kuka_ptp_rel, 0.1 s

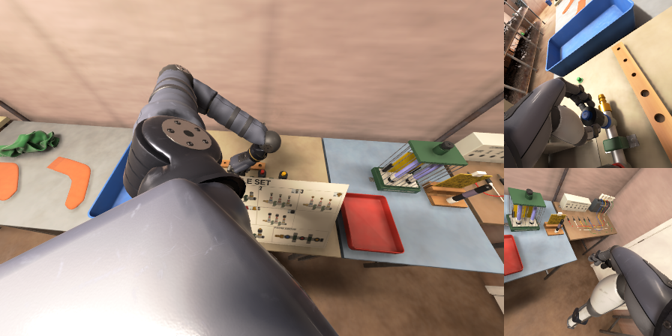R joints -2 119 20 113 104 -62 35, 476 -354 537, 0 0 -100, 100 0 0, 96, tips 15 -12 123, 21 106 124, 4 106 125, -13 107 122, -28 104 102. L joints 51 73 -90 119 73 -97 -158, 252 390 121, 0 0 -100, 87 -49 1, 28, tips 16 -24 124, 24 -68 125, 6 -68 125, -10 -42 56, -22 -41 51. Torso joints 887. Base. Head 57 58. Camera 89 58 734, 29 44 -85, 83 -55 0

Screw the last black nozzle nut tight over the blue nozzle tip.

R: PTP_REL {A1 -0.06, A2 0.06, A3 0.04, A4 0.00, A5 0.01, A6 0.04, A7 0.04}
L: PTP_REL {A1 -0.06, A2 -0.06, A3 -0.34, A4 0.58, A5 -1.52, A6 -0.31, A7 -1.53}
L: GRIP(14.0)
